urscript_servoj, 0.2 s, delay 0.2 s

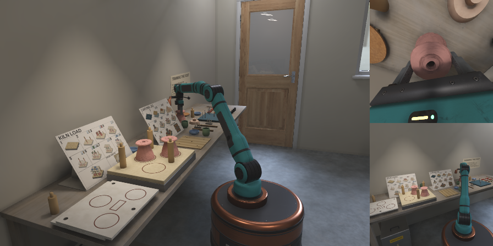R joints 62 35 62 0 82 -76, 505 -821 84, 0 0 -100, -25 97 0, 89. Base. Camera 444 1537 648, 1 -96 -27, -100 0 -3
servoj([1.0754, 0.6157, 1.0847, 0.0021, 1.4394, -1.3261])
rq_move(48)
set_base([0.000, 0.000, 0.0000])

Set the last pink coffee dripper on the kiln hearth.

servoj([1.0758, 0.6091, 1.0657, 0.0023, 1.4632, -1.3264])
rq_move(71)
set_base([0.000, 0.000, -0.0001])
